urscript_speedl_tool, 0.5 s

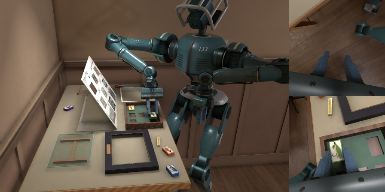R 53 588 1151, 7 81 -59, -99 0 -12, 29. L 269 559 1024, 1 100 0, 61 -1 79, 36. Base. Camera 648, 1 40 92, 100 -2 0

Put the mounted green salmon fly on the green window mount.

speedl(in_tool([-0.022, 0.002, 0.023, 0.00, 0.00, 0.00]), a=5) # right
rq_move(255) # right
speedl(in_tool([0.000, 0.000, 0.000, 0.00, 0.00, 0.00]), a=5) # left
rq_move(172) # left
set_base([0.000, 0.000, 0.000])
